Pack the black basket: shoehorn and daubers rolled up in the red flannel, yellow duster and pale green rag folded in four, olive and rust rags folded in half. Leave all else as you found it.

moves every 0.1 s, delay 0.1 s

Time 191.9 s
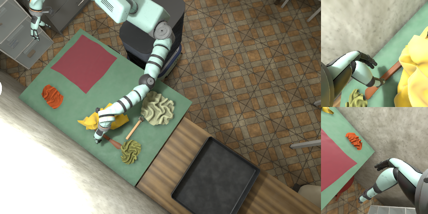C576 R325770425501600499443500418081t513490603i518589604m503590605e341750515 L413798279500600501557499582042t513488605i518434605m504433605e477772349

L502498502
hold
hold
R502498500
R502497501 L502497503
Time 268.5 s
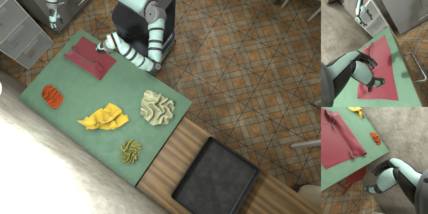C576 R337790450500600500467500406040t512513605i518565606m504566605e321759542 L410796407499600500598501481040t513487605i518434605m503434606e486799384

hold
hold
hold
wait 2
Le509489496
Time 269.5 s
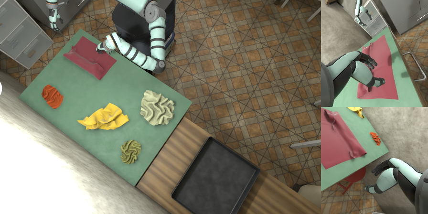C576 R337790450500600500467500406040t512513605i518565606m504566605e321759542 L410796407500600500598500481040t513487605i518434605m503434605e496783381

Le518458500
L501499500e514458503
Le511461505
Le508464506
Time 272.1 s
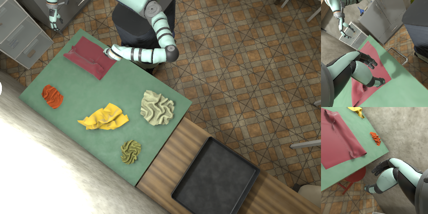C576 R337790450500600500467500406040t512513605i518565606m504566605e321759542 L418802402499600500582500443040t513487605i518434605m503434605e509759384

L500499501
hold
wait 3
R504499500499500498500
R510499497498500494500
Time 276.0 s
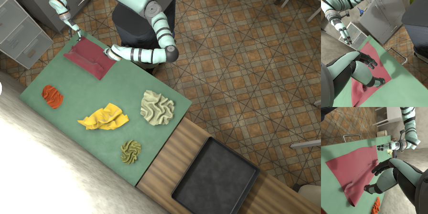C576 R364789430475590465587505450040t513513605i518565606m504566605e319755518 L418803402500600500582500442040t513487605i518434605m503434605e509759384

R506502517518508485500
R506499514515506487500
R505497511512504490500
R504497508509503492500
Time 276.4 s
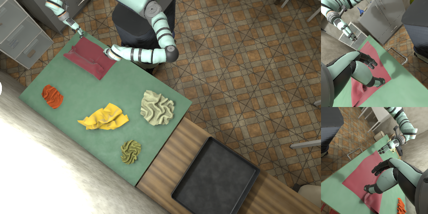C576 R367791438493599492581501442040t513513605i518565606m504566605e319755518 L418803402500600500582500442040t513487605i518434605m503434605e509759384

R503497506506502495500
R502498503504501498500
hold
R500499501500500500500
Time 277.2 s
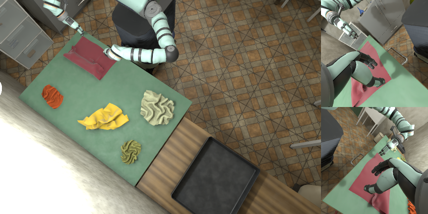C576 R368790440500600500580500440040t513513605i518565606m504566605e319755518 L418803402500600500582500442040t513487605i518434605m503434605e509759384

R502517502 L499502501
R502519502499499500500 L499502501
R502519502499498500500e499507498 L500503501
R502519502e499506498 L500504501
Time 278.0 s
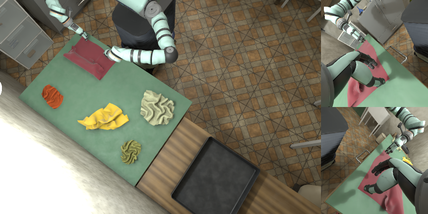C576 R369807441500600500582500442040t513513605i518565606m504566605e318761518 L418808402500600500581500442040t513487605i518434605m503434605e508761384

R501508501 L501507501
hold
R500500501
Ri500500499
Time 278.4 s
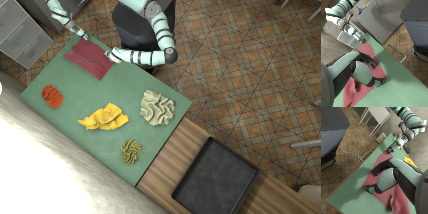C576 R369810441500600499582500442040t513513605i518566606m504566605e318762518 L418810402499600500582501442040t512487605i518434605m503434605e508762384

hold
R501500500t500504500i500495500m500496500 L500501501t500495500i500504500m500504500
R502500499t500505500m500495500 L499501502t500494500i500505500m500505500
R503500498m500495500 L498501502
R503500498t500505500i500494500m500495500 L497501502i500505500m500505500
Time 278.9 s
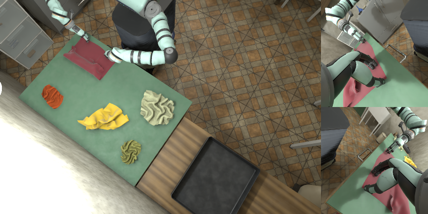C576 R370810440500600500582500443035t512515605i518563606m504562605e318762517 L417810403499600500582500442036t512486605i518437605m503438605e507762383

R503500498t500505500i500494500m500495500 L497501502t501494500i500505500m500505500
R503500498t500505500i500494500m500495500 L497501503i500505500m500505500
R503500499t500506500i500494500m500495500 L497501503t500494500i500505500m500505500
R503500499t500507500i500493500m500495500 L497501503t500493499i500505500m500505500
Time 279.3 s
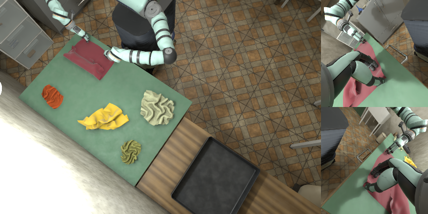C576 R371810439500600500582500442025t512518605i518556606m504557605e318762516 L416810404500600500582500442030t512486605i518442605m503443605e506762383

R503500498t501507499i500493499m500495500 L497501503t500492499i500505500m500505500
R503501498t501507499i500493499m500495500 L497501503t501492499i500505500m500505500
R503500499t500507499i500493499m500495500 L497501502t501493500i500504500m500505500
R502500500m500495500 Li500504500m500505500
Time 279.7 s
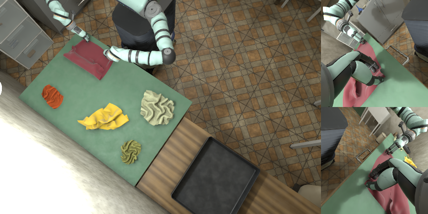C576 R372810439500600500582500442013t513524605i518550605m504551605e318763514 L415810405500600500581500442019t512481605i518449605m503449605e505763383

Rt500505500i500494500m500495500 L500501501t500494500i500504500m500505500
Rt500504500i500494500m500495500 Lt500492499i500505500m500505500
Rt500504500i500494499m500495500 Lt500491499i500506500m500505500
Rt500505500i500498499m500495500 Lt500492500m500505500
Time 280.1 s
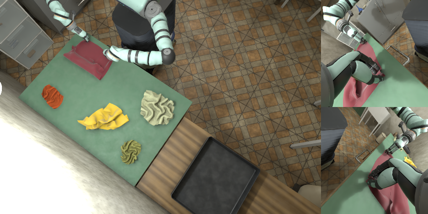C576 R373810438500600499582500442002t513530604i518546607m504545606e318763514 L414810405500600500582500442010t513476605i518452606m503455605e504763382

Rm500495500 Lt500495500i500500499m500505500
Rt500505500m500495499 Lt500495500m500505500
Rt500506500m500499499 Lt500494499
Rt500507499 Lt500494500m500501500
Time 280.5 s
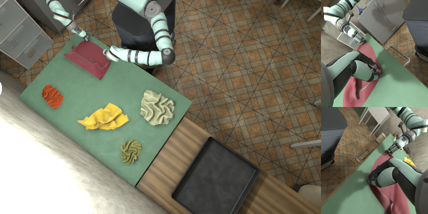C576 R373810438500600499582500442000t513533605i518545606m504542606e318763514 L414810405499600500582501442001t513470605i518453605m503460606e504763382

Rt501510497i499494498m500495498 Lt500494499
Rt502522490i498484494m500490496 Lt500493499i500499500
Rt504532481i498477488m501486492 Lt500492499
Rt505535479i499475487m502486492
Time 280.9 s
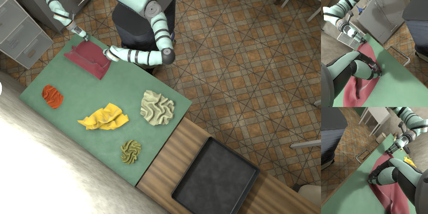C576 R373810438500600499582500442000t511535605i515544606m502541606e318763514 L414810405499600500581501442000t513466605i518452605m503459606e505763383

Rt506535479 Lt499496499i500501500m501503499
Lt501483493i499510497m501508497
Lt503471484i498518492m502512493
Rm502487492 Lt504465478i498521489m502514491
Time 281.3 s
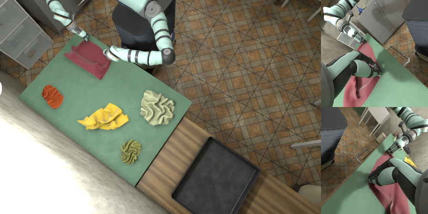C576 R373810438500600499582500442000t513535605i517543605m503540606e318763514 L414810405499600500581501442000t514465605i518453605m503460606e505763383

Lt504466479
L501501500i495518490m502513492
R500499501 L501499500i496519490
R500497501 L501498500
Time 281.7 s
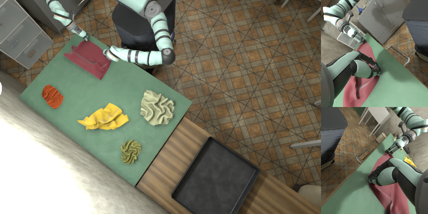C576 R373810438500600499582500443000t513535605i518543605m503540605e318763514 L414810405499600500581501442000t513463604i519454605m503460605e505763383

Li498520489
R501497500 L500497500
R500493499 L500494499
R498489498 L499490498
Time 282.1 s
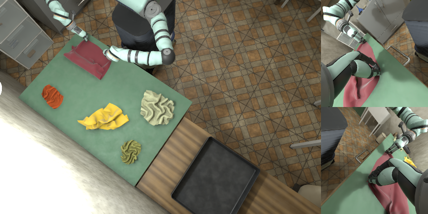C576 R372809438500600500582500443000t513536605i518543605m503540605e318762514 L414809404500600500581500442000t513463604i518453605m503460606e505762383

R497485497 L498486497
R497483495 L497484495e495492500
R496483494 L496483494
R494484493 L496484493
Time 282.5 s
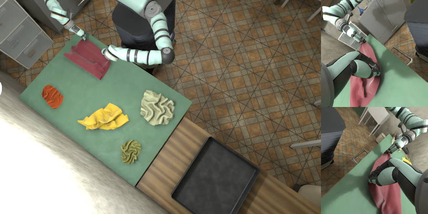C576 R371803436500600500582500443000t512536605i518543606m503540605e318760513 L413804402499600500581500442000t513463604i518453605m503460606e503759383

R493484492 L496485493
R494484491 L495487492
R494485491 L495487492
R493486490 L495487492
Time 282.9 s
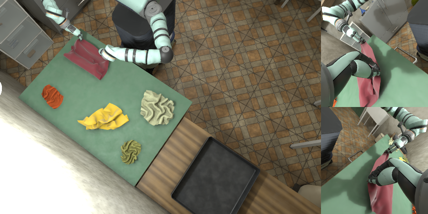C576 R368796432500600500582500443000t512536605i518543605m503540605e319758510 L410798399500600500581500442000t513463604i518453605m503460606e501757383

R492486490e503495490 L494488491
R491487489 L493489490
R491490488 L493490490
R491492488 L493492488
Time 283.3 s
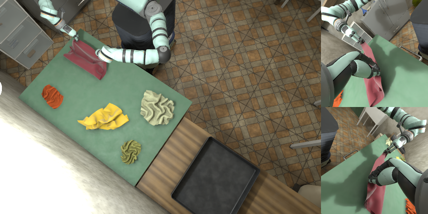C576 R364791427500600500582500443000t512536605i518543605m503540605e320756506 L407793394500600500581500442000t513463604i518453605m503460606e497756382

R490493487 L492493488
R490494487 L492494488
R490494486 L491495488
R490495486 L491496488
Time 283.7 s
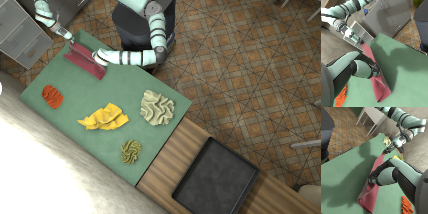C576 R360789421500600500582500443000t512536605i518543605m503540605e322756501 L404791389500600501581500442000t513463604i518453605m503460606e492756382

R491495487 L492496488
R492496489 L493496489
R496497494
R499498499 L500498499
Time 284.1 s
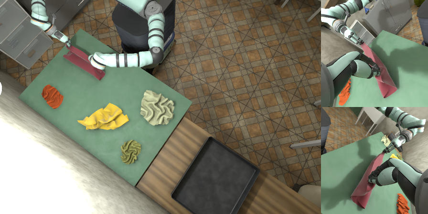C576 R356787415500600500582500443000t512536605i518543605m503540605e323757497 L400790383500600501581501442000t513463604i518453605m503460606e488757382

hold
R501498501500500500500
hold
R500499501
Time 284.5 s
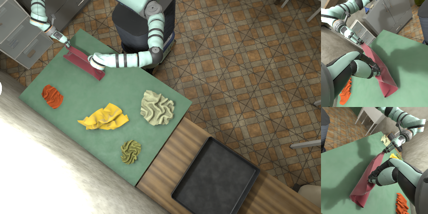C576 R356787414500600500582500443000t512536605i518543605m503540605e323757497 L400790383500600500581500442000t513463604i518453605m503460606e488757382

hold
hold
hold
hold
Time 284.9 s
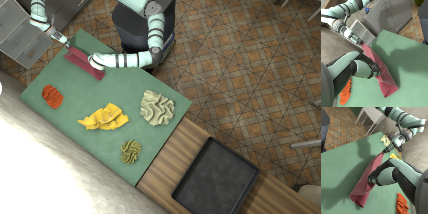C576 R355787415500600500582500443000t512536605i518543605m503540605e323757497 L400790383500600500581500442000t513463604i518453605m503460606e488757382

hold
hold
hold
hold
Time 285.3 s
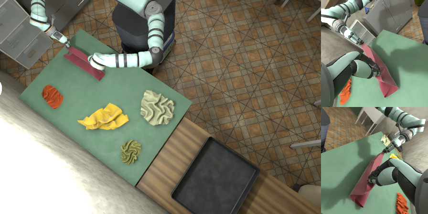C576 R355787415500600500582500443000t512536605i518543605m503540605e323757497 L400790383500600500582500442000t513463604i518453605m503460606e488757382

hold
hold
hold
hold
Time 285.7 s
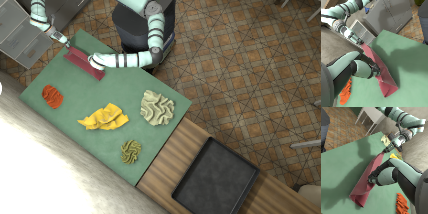C576 R355787415500600500582500443000t512536605i518543605m503540605e323757497 L400790383500600500581500442000t513463604i518453605m503460606e488757382

hold
hold
hold
hold
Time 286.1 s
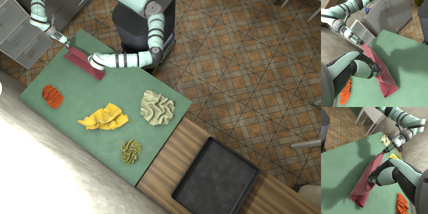C576 R355787415500600500582500443000t512536605i518543605m503540605e323757497 L400790383500600500581500442000t513463604i518453605m503460606e488757382

R497500496 L498500497500499499500
R493502491501501499500 L494501492501499499500
R491503488502502499500 L492503489502499499500
R491503487502502499500 L492503488501498499500
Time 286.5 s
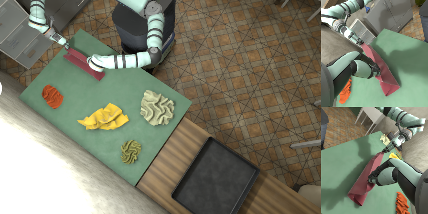C576 R353789411502600502581500442000t512536605i518543605m503540605e324758493 L397791380501600502582500443000t513463604i518453605m503460606e485758381

R491504487 L492503488501498499500
R491504488501502499500 L492503489501498499500
R491505488501502499500 L493504489501498499500
R491507488501502499500 L493505489501498499500
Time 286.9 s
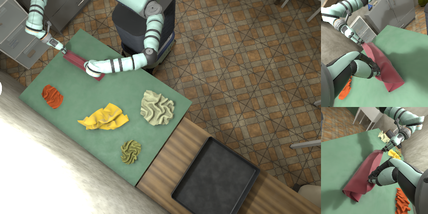C576 R348792404504600504580499440000t512536605i518543605m503540605e327760487 L393793374503600505584500446000t513463604i518453605m503460606e479759382

R492509489501503499500 L493507489501498499500e483512501
R492509490501503499500e507512484 L493508490501497499500e483516500
R492510490501503499500e508515484 L494510491501497499500e484516501
R493511491502503500500e509515484 L494510491502497499500e485513502
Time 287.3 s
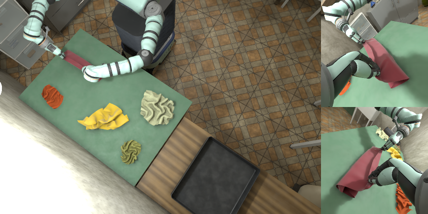C576 R345796399506600506577499437000t512536605i518543605m503540605e329764481 L390797370505600507586500448000t513463604i518453605m503459606e473764382

R494511492502504500500e509513485 L495509492502496499500e486510502
R494512492501504499500e509514486 L495511493501496499500e486512502
R495512493501504499500e509514487 L496512494501496499500e487514503
R496514495501504499500 L497512494501496499500
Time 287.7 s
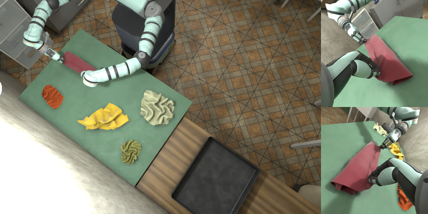C576 R342802395509599509574500433000t512536605i518543605m503540605e332769477 L388803366506599511589500453000t513463604i517453605m503459606e469769382

R497512496501504499500 L498510496501496500500
R497509497501503499500 L499508497501497500500
R499504499500502500500 L500504499
Li499521489
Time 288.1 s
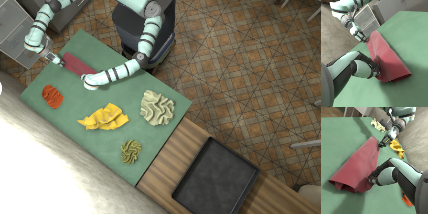C576 R341807393511599510571499429000t512536605i518543605m503540605e333772475 L386807364506599513590500457000t513463604i517453605m503459606e467771383

hold
hold
hold
hold
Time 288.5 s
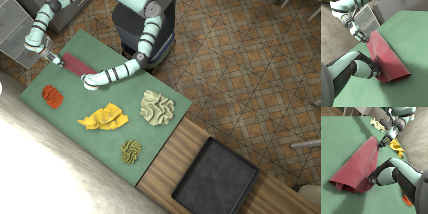C576 R341807393510599509571499429000t512536605i518543605m503540605e333772475 L386807364506599513590500457000t513463604i518453605m503459606e467771383

R501498503 L502498503 B501500500
R503498505 L503498505 B503500500
R504498507 L505499506 B506500500
R505499508 L506499507 B509500500
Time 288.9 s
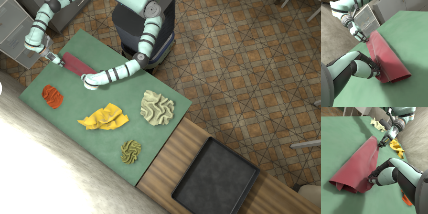C576 R341806394510599509571499429000t513536605i518543605m503540605e331772476 L387807365505599513590500457000t513463604i518453605m503459606e468772381

R506499509 L507499508 B510500500
R507499511 L508499510 B512500500
R509498513 L509497513 B513500499
R509498513 L509498513 B514500499
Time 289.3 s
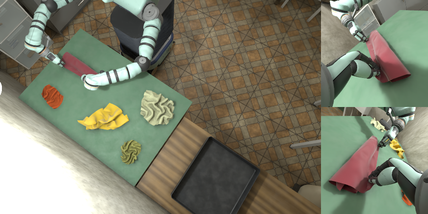C576 R341807394510599509571499429000t513536605i518543605m503540605e325773477 L386807365505599512590500457000t513463604i518453605m503459606e471772376

R509498513 L510498513 B515500500
R510498513 L510498513 B515500500
R509499513 L510498513 B515500500
R509498514 L510498513 B514500500
